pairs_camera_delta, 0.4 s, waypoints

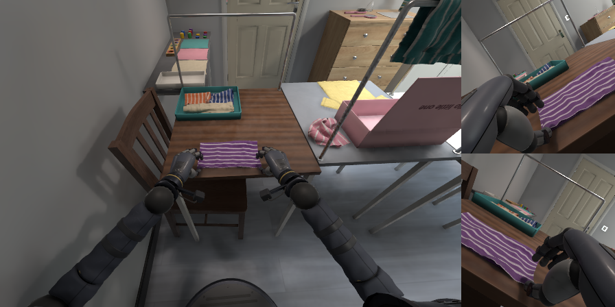R 113 35 677, -29 10 95, -15 -99 6, 32, tips 15 23 124, 21 70 125, 4 70 125, -12 70 122, -27 72 110. L -118 41 671, 24 9 97, -9 99 -7, 32, tips 15 -23 124, 21 -70 125, 4 -70 125, -13 -71 121, -27 -73 110. Base. Head -4 48. Camera 1347, 0 -67 -74

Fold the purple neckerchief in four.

R: position x=-3 y=-6 z=+3 rotation rx=-3.5 ry=+3.0 rz=+2.5 grip=+3 thumb thumb_x=+0 thumb_y=-2 thumb_z=+0 index index_x=+0 index_y=+3 index_z=+0 middle middle_x=+0 middle_y=+3 middle_z=+0 ring ring_x=+0 ring_y=+3 ring_z=+0 little little_x=+0 little_y=+3 little_z=+0 | L: position x=+3 y=-7 z=+4 rotation rx=-0.3 ry=+0.6 rz=+1.8 grip=+1 thumb thumb_x=+0 thumb_y=+0 thumb_z=+0 index index_x=+0 index_y=+0 index_z=+0 middle middle_x=+0 middle_y=-1 middle_z=+0 ring ring_x=+0 ring_y=-1 ring_z=+0 little little_x=+0 little_y=+0 little_z=+0 | base forward=+0 left=+0 turn_left=+0.0
